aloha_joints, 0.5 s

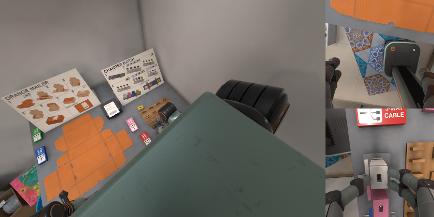R joints -25 5 120 7 -90 10, 301 -241 86, 10 5 -99, 99 -13 9, 27, tips 0 -23 146, 12 21 146, -12 20 146. L joints -30 14 133 13 -102 100, 250 269 141, 0 0 -100, 0 -100 0, 126, tips 0 75 145, 12 -74 147, -12 -74 147. Torso joints 870. Base. Camera 97 -47 817, 36 -35 -86, -69 -72 0
[-0.529, 0.252, 2.329, 0.222, -1.782, 1.747, 1.00, 0.000, 0.075, 0.145, 0.012, -0.074, 0.147, -0.012, -0.074, 0.147, -0.436, 0.079, 2.103, 0.117, -1.565, 0.166, 0.21, 0.000, -0.023, 0.146, 0.012, 0.021, 0.146, -0.012, 0.020, 0.146, 0.870, 0.000, 0.000, 0.000]

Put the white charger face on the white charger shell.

[-0.528, 0.253, 2.328, 0.222, -1.782, 1.747, 1.00, 0.000, 0.075, 0.145, 0.012, -0.074, 0.147, -0.012, -0.074, 0.147, -0.357, 0.017, 2.044, 0.018, -1.686, 0.132, 0.09, 0.000, -0.020, 0.145, 0.012, 0.019, 0.146, -0.012, 0.017, 0.146, 0.870, 0.000, 0.000, 0.001]
